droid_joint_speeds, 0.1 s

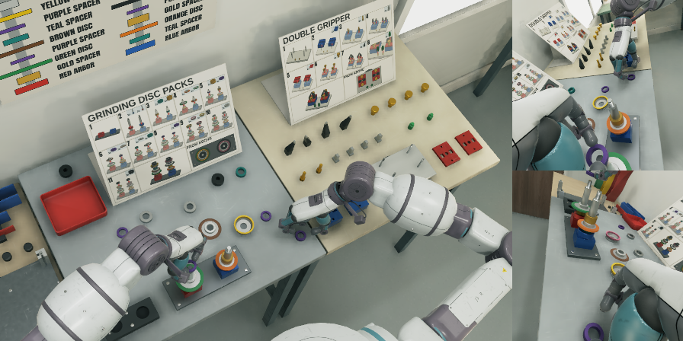R joints 107 85 -68 125 113 -62 -21, 542 -299 28, -15 9 -98, 50 86 0, 26, tips 24 26 133, 25 90 135, 9 55 93. L joints 141 53 -85 124 109 -67 17, 560 56 168, -21 0 -98, -50 86 10, 13, tips 24 -34 133, 26 -80 135, 9 -56 78. Torso joints 281. Base. Camera 86 334 1676, 36 -33 -87, -50 -86 11

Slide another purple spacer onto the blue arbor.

[-0.10, 0.00, -0.05, 0.01, -0.07, 0.11, -0.05, 0.78, 0.000, 0.000, 0.000, 0.000, 0.000, 0.000, 0.000, 0.000, 0.000, -0.06, 0.04, -0.07, 0.05, -0.09, 0.08, -0.01, 1.00, 0.000, 0.000, 0.000, 0.000, 0.000, 0.000, 0.000, 0.000, 0.000, 0.000, 0.000, 0.000, 0.00]
